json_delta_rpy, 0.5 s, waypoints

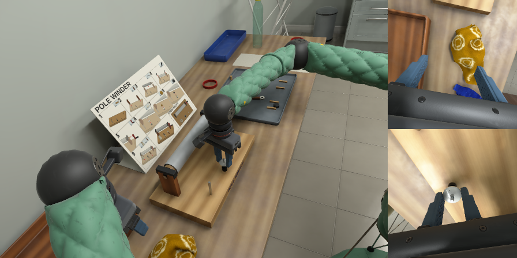R 599 245 79, -1 0 -100, 100 1 -1, 30. L 546 622 258, 18 -22 -96, -96 -26 -12, 82. Base. Camera 182 702 732, 59 -50 -63, -72 -68 -13

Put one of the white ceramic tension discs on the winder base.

{"right": {"position": {"x": 0.0, "y": -0.2, "z": -12.3}, "grip": 0.18}, "left": {"position": {"x": 0.0, "y": -0.2, "z": 0.2}}, "base": {"forward": 0.0, "left": 0.1, "turn_left": 0.0}}
